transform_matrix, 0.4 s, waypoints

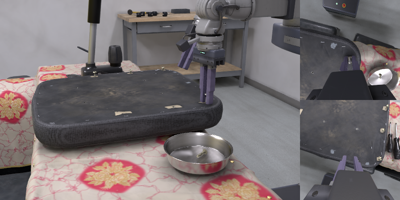R 596 -54 112, 46 10 -88, 21 -98 0, 22. L 638 228 84, 0 0 -100, -30 95 0, 12. Camera 1019 1029 378, -25 -91 -32, -96 27 -1
right matrix: 0.863 0.209 0.461 0.596 0.185 -0.978 0.099 -0.054 0.471 0.000 -0.882 0.112; gripper: 0.022
left matrix: -0.953 -0.303 0.000 0.638 -0.303 0.953 -0.001 0.228 0.000 -0.001 -1.000 0.084; gripper: 0.012

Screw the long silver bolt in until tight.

right matrix: 0.862 0.209 0.461 0.596 0.185 -0.978 0.099 -0.054 0.471 0.000 -0.882 0.112
left matrix: -0.741 -0.671 -0.001 0.638 -0.671 0.741 -0.001 0.228 0.001 0.000 -1.000 0.084; gripper: 0.027
